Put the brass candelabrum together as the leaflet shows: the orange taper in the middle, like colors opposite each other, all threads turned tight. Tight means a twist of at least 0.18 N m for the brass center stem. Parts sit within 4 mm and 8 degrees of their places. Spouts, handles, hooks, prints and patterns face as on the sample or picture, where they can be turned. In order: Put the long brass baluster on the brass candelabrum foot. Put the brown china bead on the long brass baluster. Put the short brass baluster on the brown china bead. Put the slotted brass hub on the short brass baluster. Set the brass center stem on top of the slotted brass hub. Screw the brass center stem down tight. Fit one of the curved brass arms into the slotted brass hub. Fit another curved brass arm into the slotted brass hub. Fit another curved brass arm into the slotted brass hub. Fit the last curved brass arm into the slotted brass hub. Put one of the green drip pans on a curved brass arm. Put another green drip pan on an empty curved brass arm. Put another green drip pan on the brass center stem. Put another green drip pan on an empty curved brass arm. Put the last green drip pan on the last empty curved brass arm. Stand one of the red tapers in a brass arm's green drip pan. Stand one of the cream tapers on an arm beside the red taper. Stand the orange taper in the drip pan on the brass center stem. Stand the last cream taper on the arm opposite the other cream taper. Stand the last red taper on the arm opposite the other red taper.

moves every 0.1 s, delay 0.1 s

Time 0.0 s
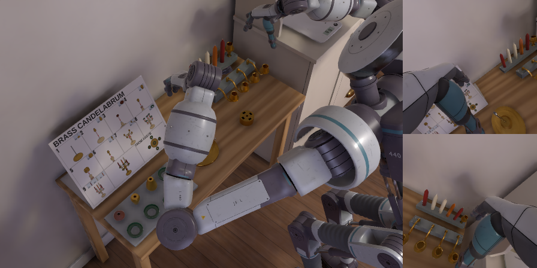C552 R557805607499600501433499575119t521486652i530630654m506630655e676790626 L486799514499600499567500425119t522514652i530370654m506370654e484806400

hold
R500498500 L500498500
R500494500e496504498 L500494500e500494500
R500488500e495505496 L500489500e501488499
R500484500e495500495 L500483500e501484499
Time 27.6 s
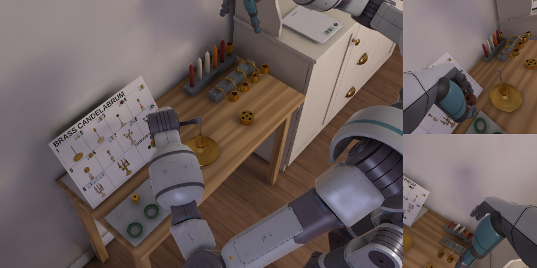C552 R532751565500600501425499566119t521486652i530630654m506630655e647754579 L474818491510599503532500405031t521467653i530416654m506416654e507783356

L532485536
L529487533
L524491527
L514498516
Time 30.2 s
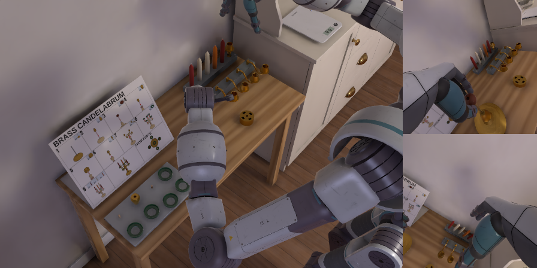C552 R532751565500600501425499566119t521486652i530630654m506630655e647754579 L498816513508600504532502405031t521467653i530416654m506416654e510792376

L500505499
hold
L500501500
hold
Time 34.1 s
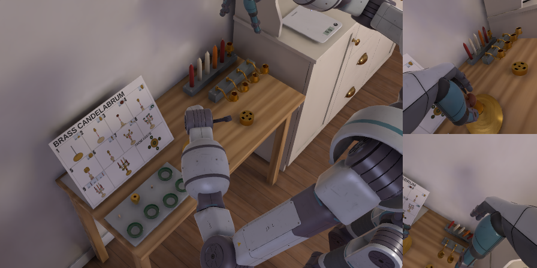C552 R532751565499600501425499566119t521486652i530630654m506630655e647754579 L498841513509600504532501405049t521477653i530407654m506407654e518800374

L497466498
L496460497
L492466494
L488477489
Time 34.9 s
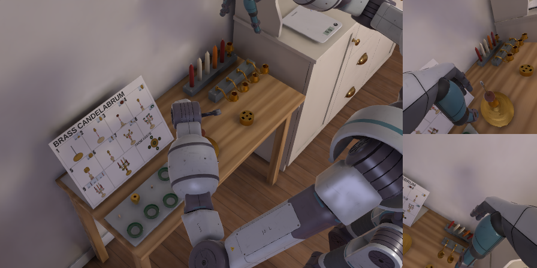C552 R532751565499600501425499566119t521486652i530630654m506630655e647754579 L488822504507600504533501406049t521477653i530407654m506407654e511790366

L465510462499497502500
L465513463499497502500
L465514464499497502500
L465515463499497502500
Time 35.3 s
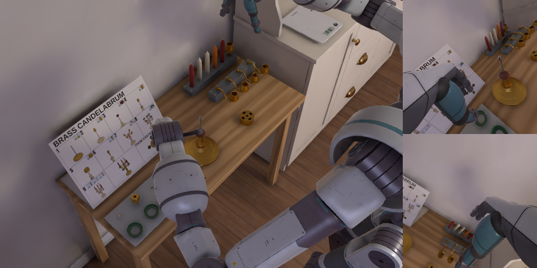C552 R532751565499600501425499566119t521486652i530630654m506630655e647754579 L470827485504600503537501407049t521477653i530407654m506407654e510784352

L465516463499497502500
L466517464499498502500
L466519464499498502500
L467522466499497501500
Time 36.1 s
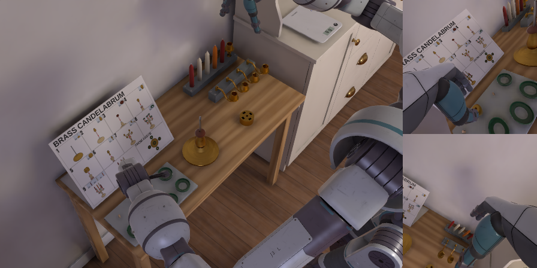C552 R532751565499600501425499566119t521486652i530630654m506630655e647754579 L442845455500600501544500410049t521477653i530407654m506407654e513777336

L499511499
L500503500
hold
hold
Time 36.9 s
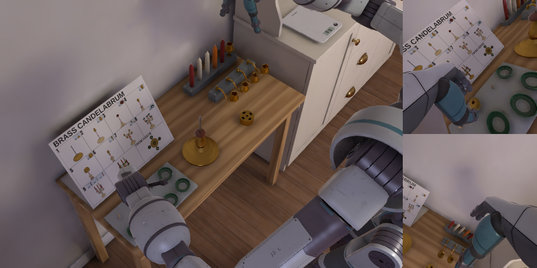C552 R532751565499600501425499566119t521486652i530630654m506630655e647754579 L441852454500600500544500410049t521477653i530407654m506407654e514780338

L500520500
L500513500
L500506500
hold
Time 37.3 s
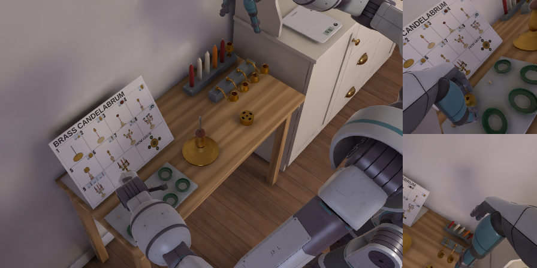C552 R532751565499600501425499566119t521486652i530630654m506630655e647754579 L441861454501600499544499410049t521477653i530407654m506407654e515783340

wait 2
Lt500495500i500503500m499503500
Lt500494500i500504500m499504500
Lt500494500i500504500m500504500
Lt500496500i500504500m500504500
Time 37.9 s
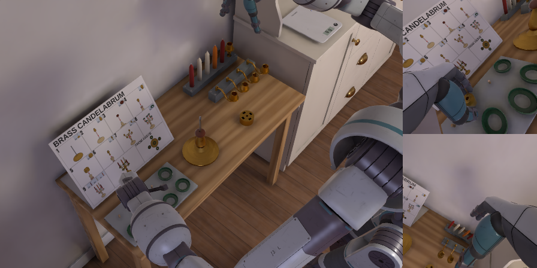C552 R532751565500600501425499566119t521486652i530630654m506630655e647754579 L441861454500600499544499410044t521473653i530410654m506410654e515783340

Lt500496500i500504500m500504500
Li500504500m500504500
Lt500496500i500504500m500504500
Lt500496500i500504500m500504500
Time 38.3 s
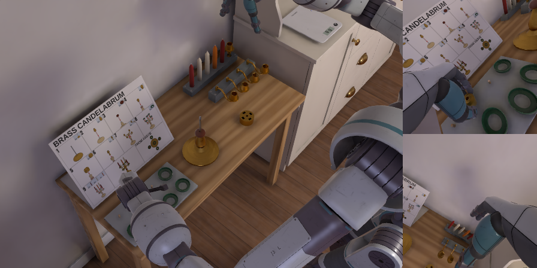C552 R532751565500600501425499566119t521486652i530630654m506630655e647754579 L441861454500600499544499410034t521469653i530414654m506415654e515783340

Lt500496500i500504500m500504500
Lt500496500i500504500m500504500
Lt500501500i500499500m500504500
Lt500499500i500501500m500499500
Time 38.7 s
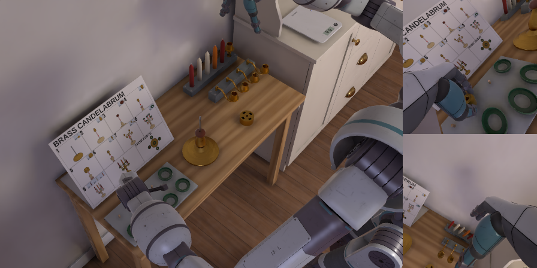C552 R532751565499600501425499566119t521486652i530630654m506630655e647754579 L441861454500600499544499410026t521465653i530418655m506419654e515783340

Lt501494498i500504499m500501499
Lt501489497i500507498m500502499
Lt501491498i500506499
Lt500491498i500506498
Lm501503499
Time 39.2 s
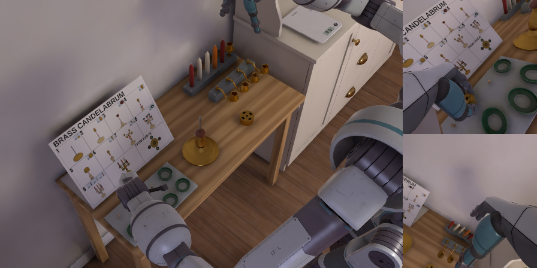C552 R532751565500600501425499566119t521486652i530630654m506630655e647754579 L441861454500600499544499410024t522464653i530419654m505419654e515783340

Li499507498
Lt501491498m500504499
L500496500m500504499
L500489500t501490498
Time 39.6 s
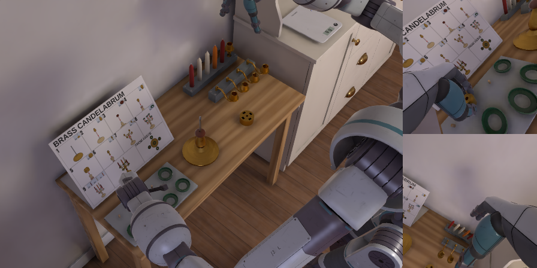C552 R532751565499600501425499566119t521486652i530630654m506630655e647754579 L441861454500600499544499410024t521464653i530419654m506420654e515783340

L500483500
L501480501
L504474504t501488497i500508498
L509465510t501487497m501504498
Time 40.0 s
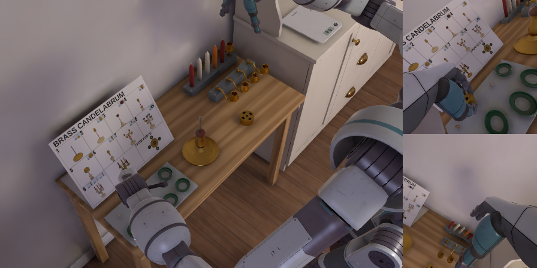C552 R532751565499600501425499566119t521486652i530630654m506630655e647754579 L441856454500600500544499410024t522464653i530419654m505420654e514781339

L515460517
L522461524
L526464528
L528466531
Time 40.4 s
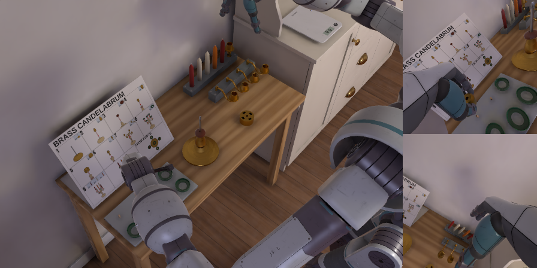C552 R532751565500600501425499566119t521486652i530630654m506630655e647754579 L448839461500600500544500410023t522463653i530419654m506420654e512777338

L529469533
L531472535
L532474535
L533476536
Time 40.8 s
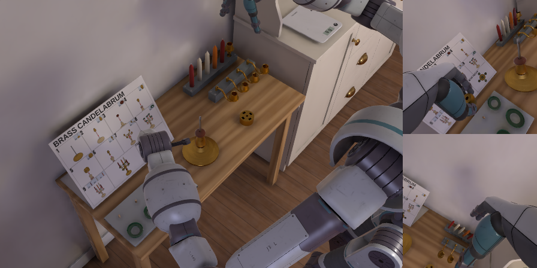C552 R532751565500600501425499566119t521486652i530630654m506630655e647754579 L460825476500600500544500410023t522463653i530419654m506420654e510780345

L533478536
L533479537
L533479538
L533480538
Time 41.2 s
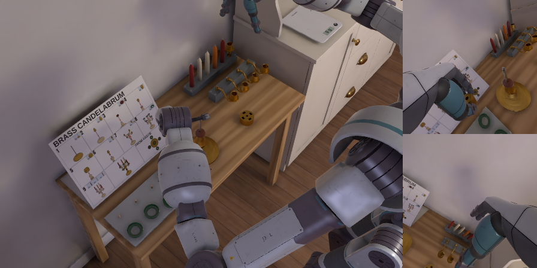C552 R532751565500600501425499566119t521486652i530630654m506630655e647754579 L475815492500600500544500410023t522463653i530419654m506420654e508785358

L532482535
L528485530
L520491522
L511500511
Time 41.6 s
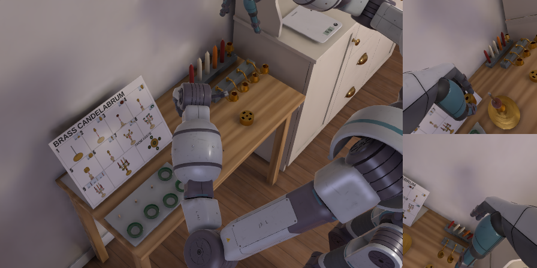C552 R532751565500600501425499566119t521486652i530630654m506630655e647754579 L489807507500600500544500410023t522463653i530419654m506420654e507789375

L504504504
hold
hold
hold
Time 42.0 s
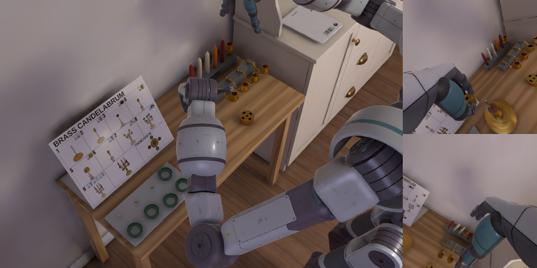C552 R532751565500600501425499566119t521486652i530630654m506630655e647754579 L492808510500600500544500410023t522463653i530419654m506420654e508790378

hold
L506501503
L512502506
L514503507499500500500
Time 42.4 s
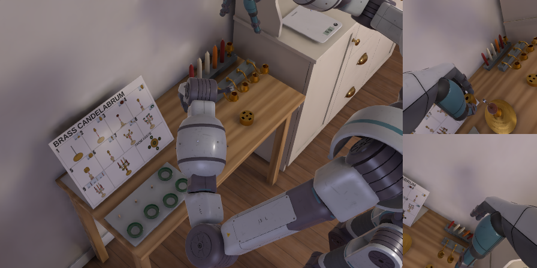C552 R532751565500600501425499566119t521486652i530630654m506630655e647754579 L493808511500600500544500410023t522463653i530419654m506420654e508790378

L512503506
L509505504e501501504
L505506502
L501503501
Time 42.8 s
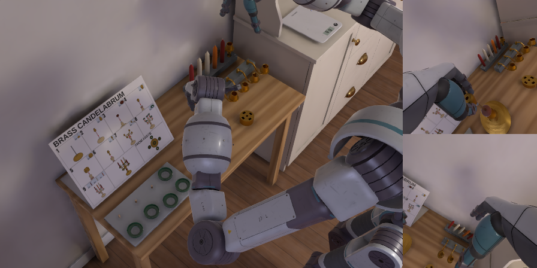C552 R532751565500600501425499566119t521486652i530630654m506630655e647754579 L498809513500600499544499410023t522463653i530419654m506420654e509792381

hold
L500500500
hold
hold
L500502500500500501500
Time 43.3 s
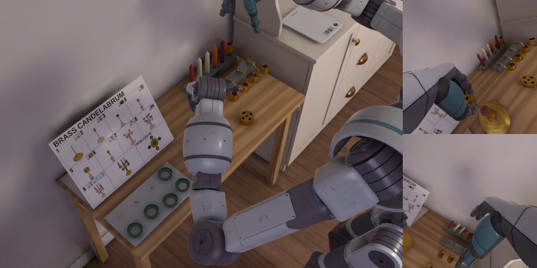C552 R532751565500600501425499566119t521486652i530630654m506630655e647754579 L498811513500600499544499410023t522463653i530419654m506420654e510792381

L500504500
L500505500
L500505500
L501505500
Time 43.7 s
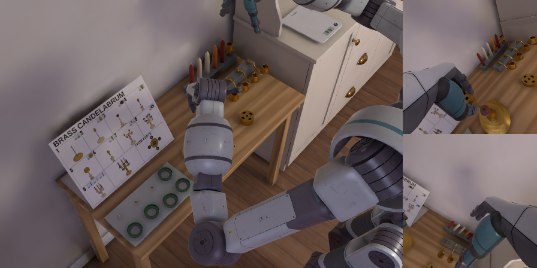C552 R532751565500600501425499566119t521486652i530630654m506630655e647754579 L498812513499600499544499410023t522463653i530419654m506420654e510793381

L501505500
L500503500
hold
hold
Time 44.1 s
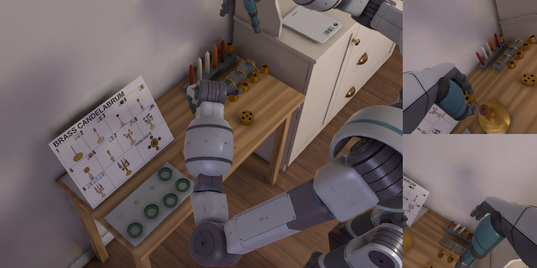C552 R532751565500600501425499566119t521486652i530630654m506630655e647754579 L498814513499600499544499410023t522463653i530419654m506420654e511793380

L500509500
L500519500
L500528500
L499531500
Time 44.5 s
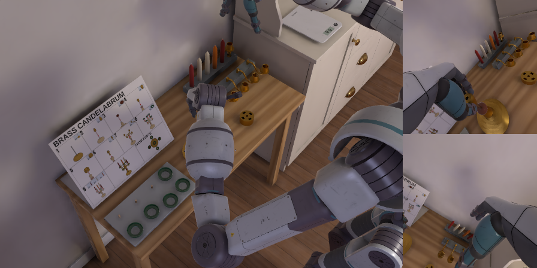C552 R532751565500600501425499566119t521486652i530630654m506630655e648754579 L499820513500600499544499410023t522463653i530419654m506420654e512794379

L500529500
L500522500
L500514500
L500509500
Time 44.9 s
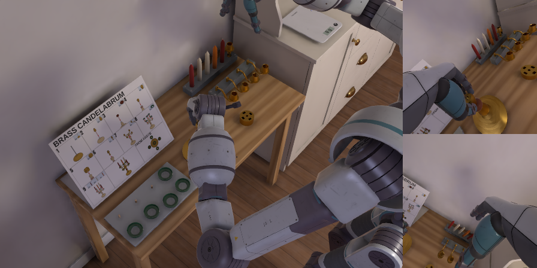C552 R532751565499600501425499566119t521486652i530630654m506630655e647754579 L499831513499600499544499410023t522463653i530419654m506420654e516798378

hold
hold
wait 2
L500500500
hold
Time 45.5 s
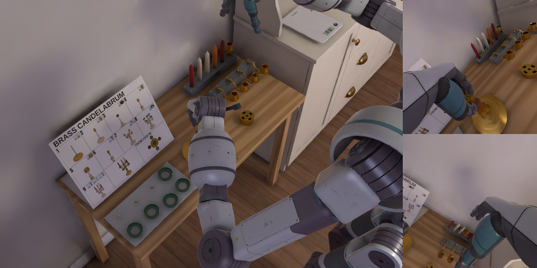C552 R532751565500600501425499566119t521486652i530630654m506630655e648754579 L499832513499600499544499410023t522463653i530419654m506420654e516798377

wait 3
L500500500
hold
hold
Lt500489497
Lt500494498i500504499m500502499
Lt501500500i500499500m500499500
Lt500501500
Li500499500m500499500
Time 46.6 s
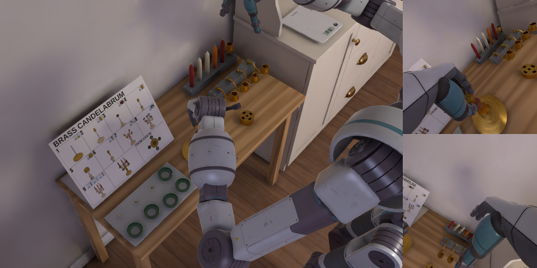C552 R532751565499600501425499566119t521486652i530630654m506630655e647754579 L499832513499600499544499410024t522464653i531419654m506419654e516798377

Lt500501500i500499500m500499500
Lt500501500i500498500m500498500
Lt500506500i500494500m500494500
Lt500509500i499492500m500491500
Li499494500m500494500
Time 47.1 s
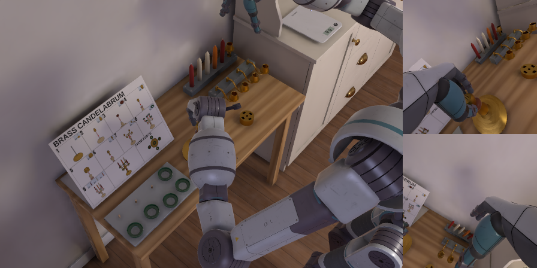C552 R532751565499600501425499566119t521486652i530630654m506630655e647754579 L499832513499600499544499410034t522468653i531414654m506414654e516798377

Li499498500
hold
hold
Lt499500500
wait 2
R502510499500499500500t500502501i500498501m500498500 L500492500
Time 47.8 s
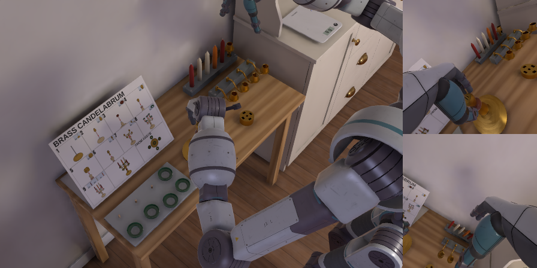C552 R532751565499600501425499566119t521486652i530630654m506630655e647754579 L499832513499600499544499410044t521474653i530410654m506410654e516798377

R503522497500498500500t500505501i500495501m500494500 L500481500
R505536495500496500500t500508501i500492501m500491500 L500467500
R507546494500493500500t500510501i500491500m500490500 L500458499499500500500
R508552493500490500500t500510500i500490500m500490500 L497459495499502500500
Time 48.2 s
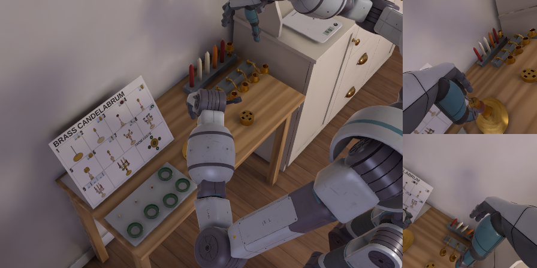C552 R534762563500600501422499563109t522493653i530622655m506623654e652758578 L499822513499600499544499410044t521474653i530410654m506410654e514797378

R507552494499490500500t500511500i500490500m500489500e531519494 L493464489500504500500
R507552493499489501500t500511500i500490500m500489500e530517494 L486469478500508500500
R507552492500489501500t500503500i500499500m500499500e529516493 L480472468500512500500
R507553492500489500500t500511500i500493500m500497500 L476477462500514499500
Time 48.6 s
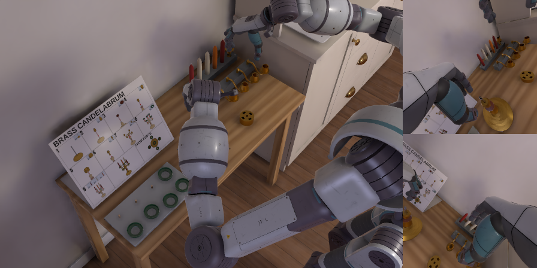C552 R537786560500600501413500549083t522506653i530610655m506610654e665767575 L494806506498600499536499407044t521474653i530410654m506410654e508789376

R507551493499488500500t500501500i500498500m500498500 L474479460500515499500
R507553493499488500500t500503500i500496500m500495500 L473485459500515499500
R507553494500489501500t500505500i500497500 L473487459500515499500
R507552494500489501500t500514500i500492500m500496500 L474487459500514499500
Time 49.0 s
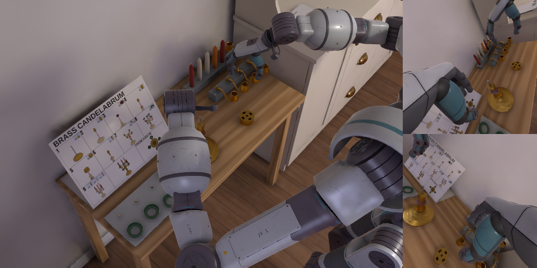C552 R540809557500600500406500533076t522510653i530607655m506607655e675774571 L483798489499600499514499401044t521474653i530410654m506410654e503777358

R507553494499489500500t500501500i500499500m500499500e515508493 L476488461500512499500
R507552493499489500500t500495500i500502500 L481490470500508499500
R507552494500490500500 L486493480500504499500
R507553495500491500500 L493498490
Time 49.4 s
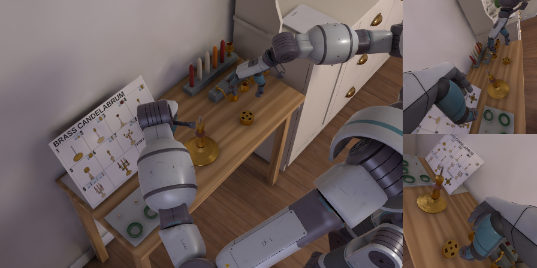C552 R543832554500600500401500516072t522513654i530604655m506606655e682778568 L474793474499600500499500400044t521474653i530410654m506410654e502767345

R506549495500492501500
R504538496t500499500
R502526498500499500500
R500512499
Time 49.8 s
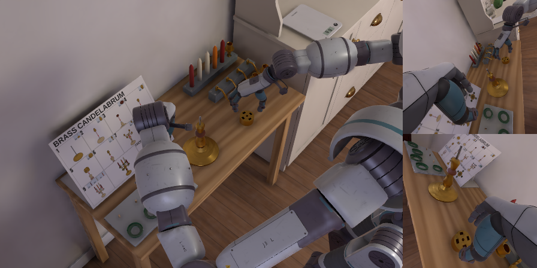C552 R545851553500600500400500507074t521511654i530605655m506606654e684783564 L473792473500600500498500400044t521474653i530410654m506410654e502766343

hold
hold
hold
R500506503499500500500
R499513504
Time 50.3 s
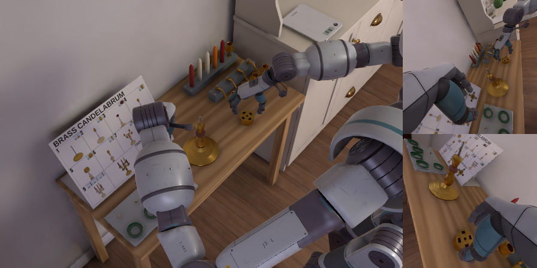C552 R545853552500600500400500507075t521511654i530605655m506606654e684784563 L473792473500600500498500400044t521474653i530410654m506410654e502766343

R499521503
R500525501
R500522500e498505496
R500516500
